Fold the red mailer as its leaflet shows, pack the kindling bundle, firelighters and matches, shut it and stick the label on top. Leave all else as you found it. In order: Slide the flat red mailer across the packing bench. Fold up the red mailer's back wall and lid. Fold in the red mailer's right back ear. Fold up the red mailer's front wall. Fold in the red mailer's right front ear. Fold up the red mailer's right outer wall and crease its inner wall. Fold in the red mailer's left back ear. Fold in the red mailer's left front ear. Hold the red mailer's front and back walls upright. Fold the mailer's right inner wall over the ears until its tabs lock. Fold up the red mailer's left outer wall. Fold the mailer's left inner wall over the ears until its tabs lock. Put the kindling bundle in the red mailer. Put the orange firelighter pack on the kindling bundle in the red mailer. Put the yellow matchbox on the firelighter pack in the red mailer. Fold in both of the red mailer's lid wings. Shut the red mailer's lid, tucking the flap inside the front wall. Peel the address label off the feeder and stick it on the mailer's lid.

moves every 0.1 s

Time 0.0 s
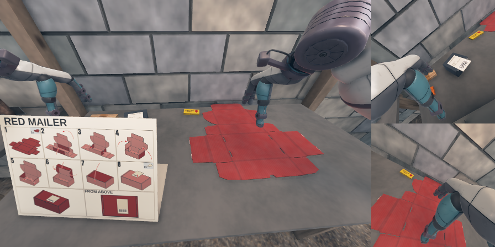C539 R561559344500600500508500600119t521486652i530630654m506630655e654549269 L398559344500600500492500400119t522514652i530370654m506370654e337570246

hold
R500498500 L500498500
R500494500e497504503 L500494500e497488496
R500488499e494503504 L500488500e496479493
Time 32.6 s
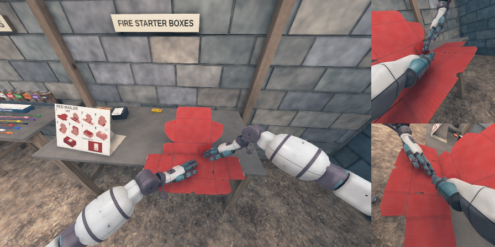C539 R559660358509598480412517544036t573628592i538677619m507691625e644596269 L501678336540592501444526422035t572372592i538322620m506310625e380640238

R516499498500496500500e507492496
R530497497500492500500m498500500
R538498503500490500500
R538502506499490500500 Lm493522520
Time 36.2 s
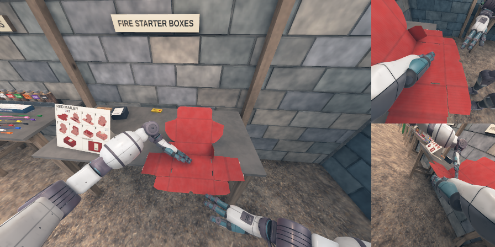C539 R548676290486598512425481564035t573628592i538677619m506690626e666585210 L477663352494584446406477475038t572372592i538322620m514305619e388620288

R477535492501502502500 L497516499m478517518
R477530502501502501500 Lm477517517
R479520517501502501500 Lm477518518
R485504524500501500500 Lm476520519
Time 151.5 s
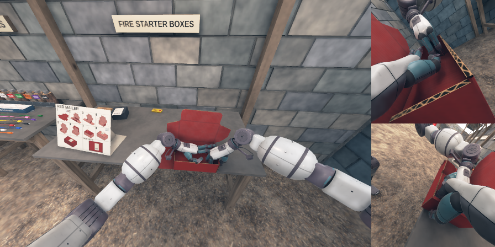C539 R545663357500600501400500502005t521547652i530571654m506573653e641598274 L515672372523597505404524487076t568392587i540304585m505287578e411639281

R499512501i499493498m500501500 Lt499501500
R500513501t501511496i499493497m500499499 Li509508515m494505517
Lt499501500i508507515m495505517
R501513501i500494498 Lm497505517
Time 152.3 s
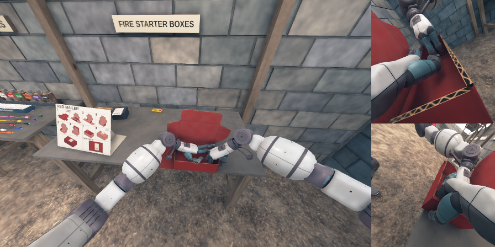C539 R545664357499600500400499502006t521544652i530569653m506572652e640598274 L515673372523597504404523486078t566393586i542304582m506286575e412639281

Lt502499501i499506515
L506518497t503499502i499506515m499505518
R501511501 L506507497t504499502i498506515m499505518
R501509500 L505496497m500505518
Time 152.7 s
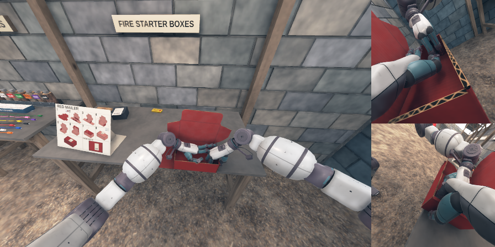C539 R545664357499600500400499502006t522544653i530569653m506572652e640598274 L515673372522598503403522486077t568393587i540303581m505286573e412638282

R501507500 L504486499t502499501i500506515m502505518
R501505500 L503480500m504506517
R501504500 L502476500t501499501i502504510m506506517
R501502500 L501473500i501503507m505507517
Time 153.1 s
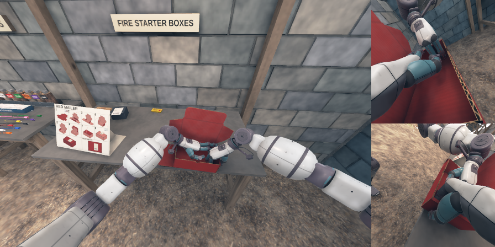C539 R545663356499600500400499502006t522544653i530570653m506572652e640598273 L514663370512599501402512486070t570392589i539310598m508292592e411634286

L500470500500500505500i501503507m503507514
Ri499492497 L497470500500500502500m498507513
L489475500500500497500i498505509m496506511
L483480501500500494500i498506510
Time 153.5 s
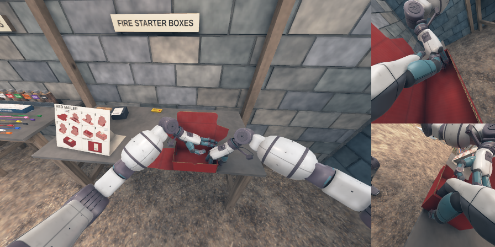C539 R545663356500600500400500501005t522546652i530571654m506572652e640597273 L512651370510599502402511486064t571391589i540313606m508300609e408631289

L486490500500500496500i498507511m498504508
Li499507510m499506509
Rt500510497i500490497m500499500 Lm500507510
L501502500t501500499m500507509
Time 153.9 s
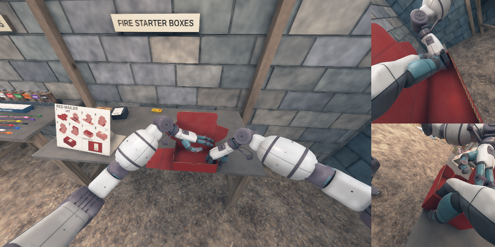C539 R545663356500600500400500501005t522546652i530571654m506572652e640597273 L509648370514599502402514486056t570391589i538322618m506307620e406631288

Lt502499497
Lt502498495
hold
hold
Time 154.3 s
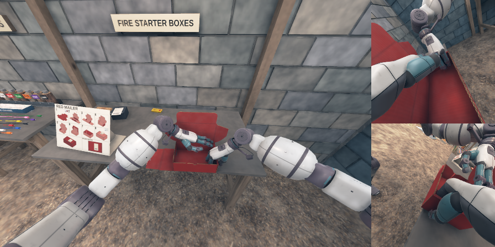C539 R545663356500600500400500501005t522546652i530571654m506572653e640597273 L509648370514599502402514486052t572390585i538322619m506311626e406631288

L500502500t500499499
L500503500
hold
hold
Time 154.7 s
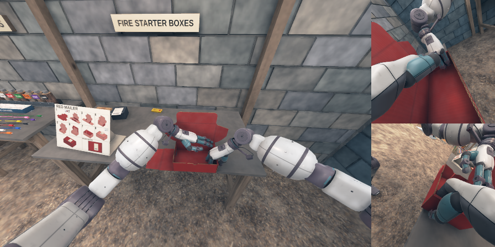C539 R545663356500600500400500501005t522546652i530571654m506572653e640597273 L509648370514599502402514486051t572388584i538322619m506311626e406631288

Lt501500500
Lt502500500
Rt500505499i500495499 Lt503500501
Rt500499500i500499500m500499500 Lt504499501
Ri500501500m500501500
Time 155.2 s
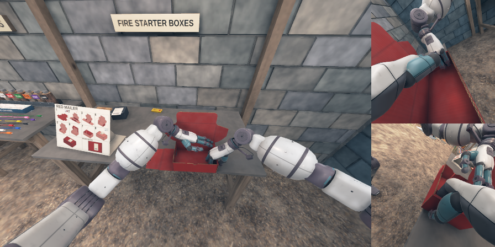C539 R545663356500600500400500501006t522545653i530571654m506572653e640597273 L509648370514599502402514486051t575388584i538322619m506311626e406631288

Lt499500499
R500501500t500499500i500501500m500502500
Ri500502500m500502500
Rt500497500i500504500m500503500 Lt501500500
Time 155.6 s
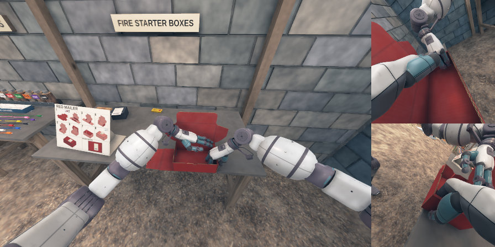C539 R545663356500600500400500501009t522543653i530573654m506574653e640597273 L509648370514599502402514486051t575388584i538322619m506311626e406631288

Rm500501500 Lt502500501
Ri500503500 Lt503500501
Ri500502500m500499500
Lt498500500
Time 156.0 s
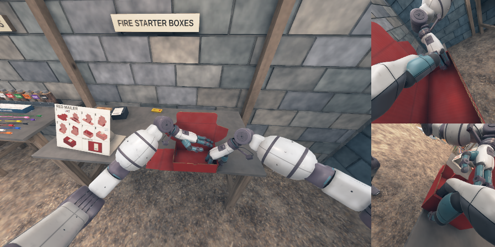C539 R545663356500600500400500501014t521541653i530576654m506575653e640597273 L509648370514599502402514486051t578388585i538322619m506311626e406631288

Lt497500499
hold
Lt501500500
hold
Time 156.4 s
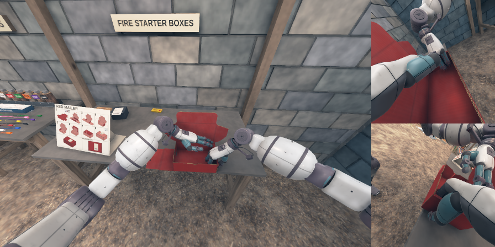C539 R545663356500600500400500501014t521541653i530576654m506574653e640598273 L509648370514599502402514486051t575388584i538322619m506311626e406631288

Ri500499500 Lt503500501
hold
Lt498500500
hold
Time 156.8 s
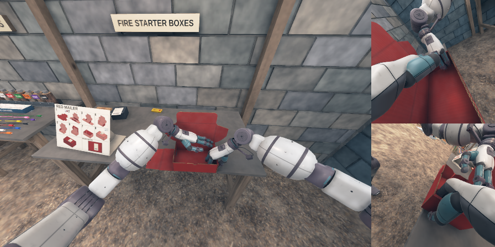C539 R545663356500600500400500501013t521541653i530576654m506574653e640598273 L509648370514599502402514486050t577388585i538322619m506311626e406631288

Rt500496500i500504500m500504500 L491498496499499500500
Rt500494500i500506500m500506501 L476493488497498501500t501500500
Ri500507501 L460489481496496503500t502500500
Ri500506501m500503501 L452486477495495503500t503500501
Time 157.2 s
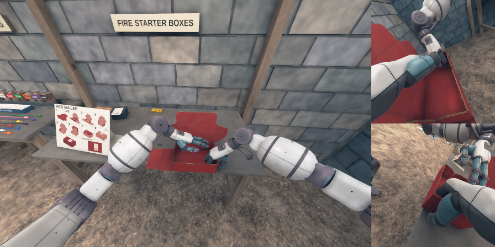C539 R545663356500600500400500501023t521536653i530580654m506579653e640597273 L500646365512599499402512483050t576388585i538322619m506311626e398630284

R499491500i500505501m500502501 L448486475494495503500e461493477
R500475500 L447486475493494503500t498500500
R500461500i500499500 L447489474494494503500
R500457500t500499501i500497500e507481504 L446495473496493503500
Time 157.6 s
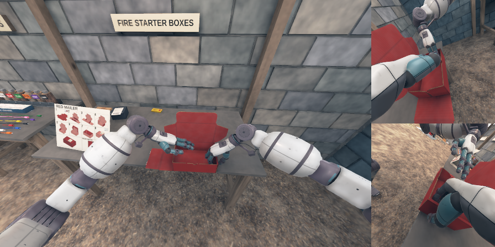C539 R545656356500600500400500501027t521535653i530584655m506581654e642594273 L480641355509599493404507475050t576387585i538322619m506311626e381625272

R503463504500501500500 L445502473498492503500t500500499
R510471512 L445507473500492502500t502500500
R512485516499502500500 L449512473501492501500
R512498516 L453515474502492501500t499501500e464484446
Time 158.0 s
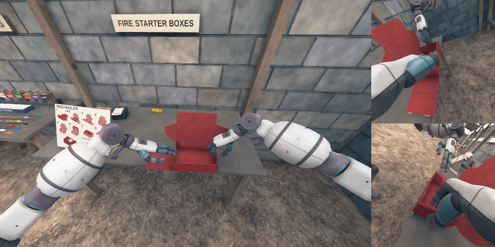C539 R548641361500600500400500503026t521534654i530581655m506581654e643589276 L455643342507600493408504462050t576388585i538322619m506311626e362619252

R509510512 L459521473501493500500
R505516506500501500500 L471530470500494499500
R501518502 L483537468499496498500t501500500
R502524500 L494542468499498497500t502499500
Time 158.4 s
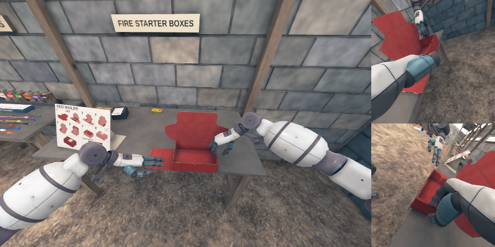C539 R550644364498600501400498504024t521534654i530580654m506579652e642591277 L442655330510599495412506454051t575388584i538322619m506311626e353614230

R503529500m499503503 L501542472499500496500t503499501
R504529500i500503501m499505504 L504538478498500497500e505510471
Ri500505502m499508505 L503528485498500498500t498500500
Ri500507503m499510506 L502514494
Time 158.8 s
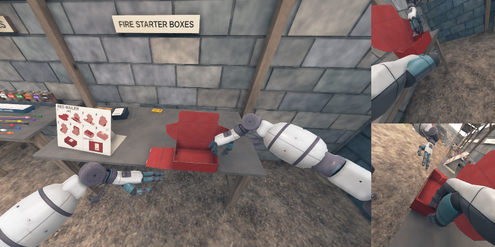C539 R550645365496600501400496505020t521534654i530576652m506574650e642592277 L443670319515599493412510453050t577387585i538323619m506311626e355618217

Rm499512507
Ri500509503m499513507 Lt501500500
Ri500510504m499515508 Lt502500500
Ri500511504m499516508 Lt504500500
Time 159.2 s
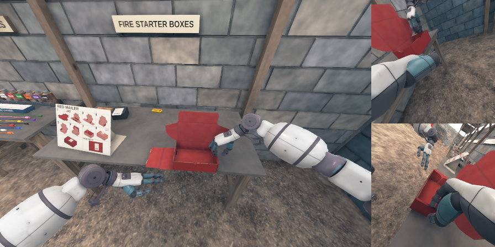C539 R549645365496600501400496505022t521534654i530578653m506576651e642592277 L443671319515599493412510453050t576387585i538323619m506311626e355618217

Rm499516509
Ri501510503m499516508 L502500506t498500499
Rm499516508 L502500508
Rm499517508 L502500507
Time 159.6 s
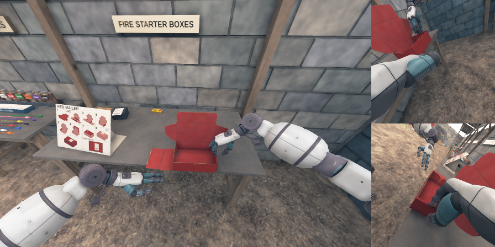C539 R550644365496600502400496504024t521535654i530580655m506579652e642592277 L443670319515599493412510453050t577387584i538323619m506311626e355618218

Ri501510502 Lt500501500
Rm499517508 Lt502500501
Rm499518509
Lt498500500
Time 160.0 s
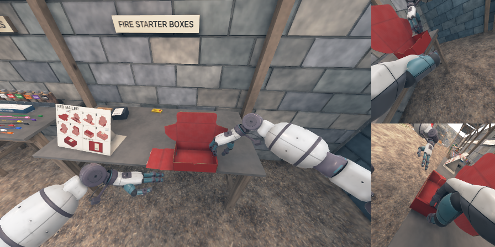C539 R550644365496600502400495504026t521534654i530581655m506580653e642592277 L443670320515599493412510453050t577388585i538323619m506311626e355618218

R502523500m498518509
R502512501e499496505 Lt498500500
R501500501i500504500 Lt501500500
R501489501i499494499 Lt503500500
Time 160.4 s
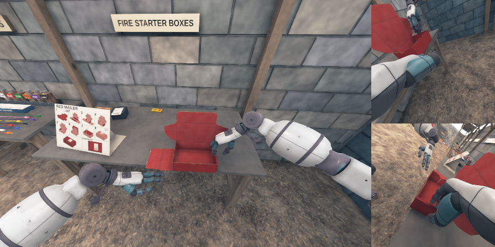C539 R550642364498600501400498505035t521534654i530589656m505591660e643589275 L443670319515599493412510453050t575387584i538323619m506311626e354617216

R502482493496506495500i499492498 Lt504500501
R506478482494514493500m501491496
R510483473492520493500m501485494 Lt498500500
R512490469491522493500i500499500m501486494
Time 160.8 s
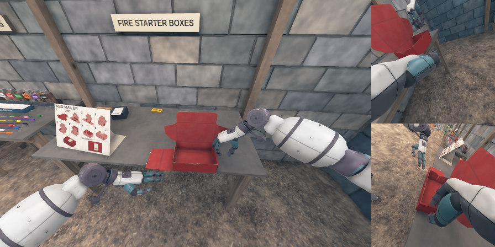C539 R554634355506599491404508526029t521534654i530582655m505585657e648584273 L443670319515599493412510453050t577387585i538323619m506311626e354617217

R512494471490522492500
R511496474490521492500e514485486 Lt500501500
R508497481493515495500 Lt502500500
R503499491497507498500
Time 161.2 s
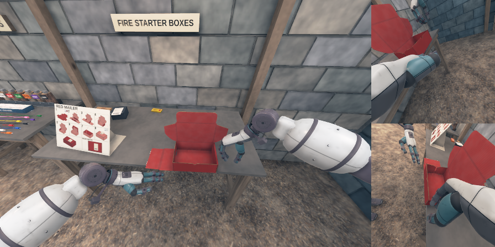C539 R558632346511597479414520547027t521534654i530581655m506581655e654578266 L443670319515599493412510453051t576388585i538323619m506311626e354617216

R500501497 Lt499500499
Lt497500499
Lt498500500
Lt501500500
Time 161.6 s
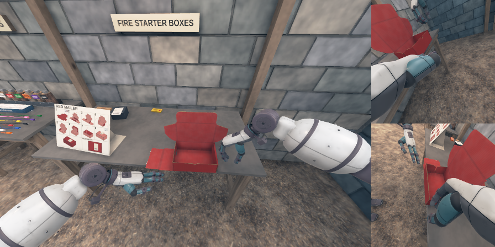C539 R558632345511597478415521548027t521534654i530581655m506581655e654578266 L443670319515599493412510453050t574388584i538323619m506311626e354617216

R500501500t501501500i500501500 Lt502500501
Rt522508499i501513502m500508502 Lt504500501
Rt551531488i503551496m500528505 Lt503500501
Rt561554469i506577479m500568498 Lt498500499
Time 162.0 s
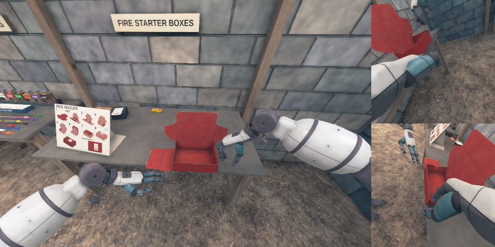C539 R558632345511597478415521548035t557550650i531613656m505599659e654578266 L443670319515599493412510453050t578388585i538323619m506311626e354617217

Rt542569451i506573469m501594473
Rt505567447m501572471 Lt497500499
Rt485544465i502517486 Lt500501500
Rt487520484i501508491m500512488 Lt502500501
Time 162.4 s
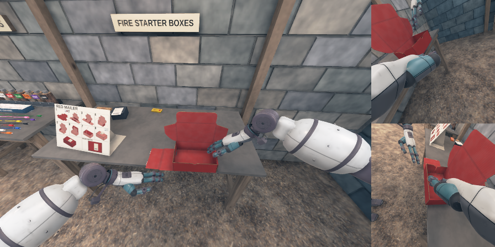C539 R558632345511597478415521548033t578624594i537671626m506683632e654578266 L443670319515599493412510453051t575388584i538323619m506311626e354618217

Rt492506497i501507493m500507492
R496502502499500499500t496502500 L500500498t499500500
R481505508497502495500 L499500490
R466510515494504492500t498501500i500501498 L498501485
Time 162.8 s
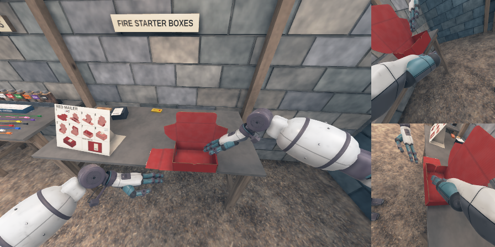C539 R553633347515596475417526549036t572628593i537678619m506689626e651579270 L443670316515599493412510453051t575388584i538323619m506311626e353617215

R457517518493505490500i500502498 L498501489t501500500
R458524518494504490500 Lt502500500
R467534513496502493500e466513532 Lt503500501
R478540507498501496500i500500499
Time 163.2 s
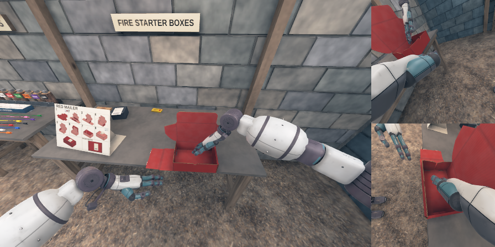C539 R538645353525591466424540551036t573628592i537679617m506689625e635585287 L443670314515599493412510453051t577388585i538323619m506311626e353615212

R489539503500500498500i500499501 Lt498500500
R495534500i500498502 Lt497500499
R501527498 Lt498500499
R503522497
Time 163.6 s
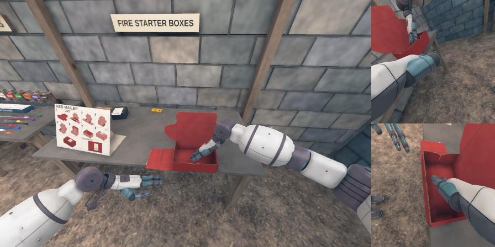C539 R536658353526591466424540551036t573628592i537677619m507690624e630591289 L443670315515599493412510453051t575388584i538323619m506311626e353616213

R506518497500500500500m500499502 Lt502500500
R506521494m498498502
R505521490m497498503 Lt499500500
R503519485
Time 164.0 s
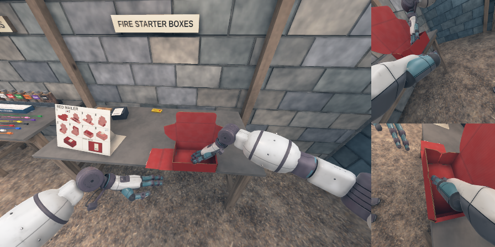C539 R538662352521593471422534553039t573628592i537677620m506697616e633594284 L443670315515599493412510453051t575388584i538323619m506311626e353616213

R501515479m497492511e499500501
R500512479m500489515 Lt501500500
R500510489m503488517 Lt502500501
R501510499m504487519 Lt503500501
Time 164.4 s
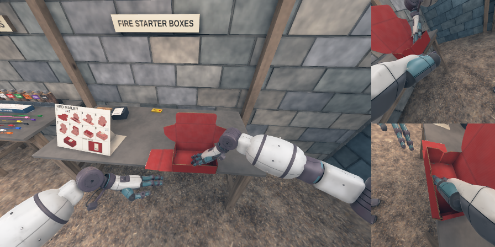C539 R538663347520594471423533554040t572628592i537677620m501700611e637594281 L443670315515599493412510453050t576388585i538323619m506311626e353616213

R502510501m505486519
Rm506487518 Lt498500499
Rm505485519
Rm505484519
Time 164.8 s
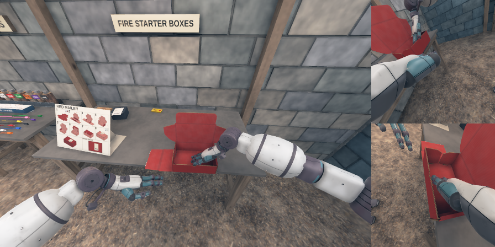C539 R538662348519594472422532554039t573628592i537677620m505697616e637594281 L443670315515599493412510453050t575388584i538323619m506311626e353616213

Rm505483520 Lt501500500
R502511495m505481521 Lt502500501
L500500500t504500501
Rm505480522 L499500498
Rm505475526 Lt498500500
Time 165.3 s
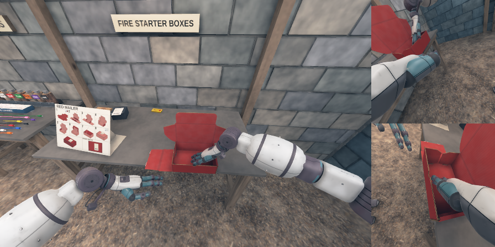C539 R537662349519594472423532555039t573628592i537677620m506697616e636594281 L443670314515599493412510453050t578388585i538323619m506311626e353615212

Rm505473527 Lt496500499
Rm505472528 Lt497500499
Rm504471527 Lt500501500
Rm503471527 L500503502500500499500t502500500
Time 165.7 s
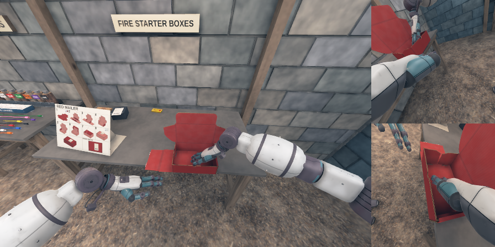C539 R537662349519594472422531555037t573628592i537677620m507694619e637594281 L443670314515599493412510453050t575388584i538323619m506311626e353615212

Rm503470527 L499516505502499497500
Rm502471526 L499530509504499494500t499500500
Rm501473524 L498538513505499492500t498500500
Rm501473525 L498537516505499491500e523526492
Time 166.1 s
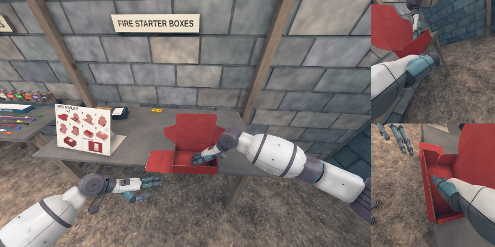C539 R537662349518594473422531555036t573628592i537677620m508691623e637594281 L442681318523597498414519453050t575388584i538323619m506311626e358621209

Rm501472525 L500527522505499493500t501500500
Rm500472525 L502516527504499496500t502500500
Rm500471525 L503507529503500497500t503500501
Rm500471525 L503502527502500498500
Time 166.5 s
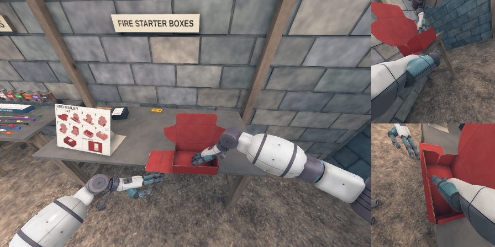C539 R537661349518595473422530554036t573628592i537677620m508691624e637594281 L443688328531595504416529454050t576388585i538323619m507311626e366630213

L501491518t498500500
Rm500471525 L499482509m499499499
Rm500471525 L493478507501500500500t498500499m498499499
Rm500471525 L487477510501500500500m497499500
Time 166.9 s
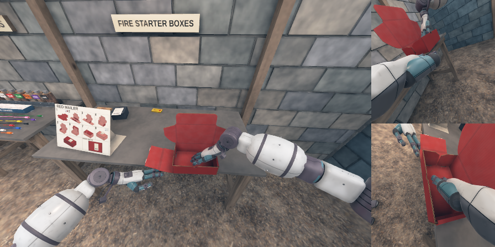C539 R537661349518595473422530554035t573628592i537677620m507690625e637594281 L442683333532595505416530455050t575388585i538323619m506311626e365629217

Rm500471525 L480479515501500501500t502500500m497499500
L476481518501500502500
Rm500471525 L477477518501501501500t499500500i499498497m501500499
L481472516i498496495m502497496
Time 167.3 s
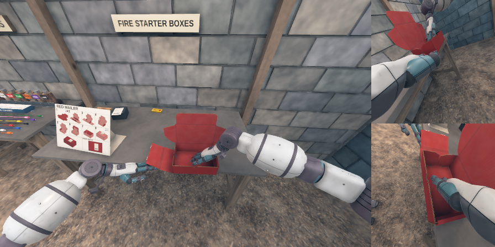C539 R537661349518595473422530554035t573628592i537677620m507690626e637594280 L433673340530595507415529456050t576388584i538324621m504311627e360624221

L486468513500502500500i497495494m502496494
Rm500472524 L493467511501503501500t501500500i498495494
Rm500472523 L507469510502504501500t502500500i500497496m501496494
L521472510502505502500t504500501i502500499
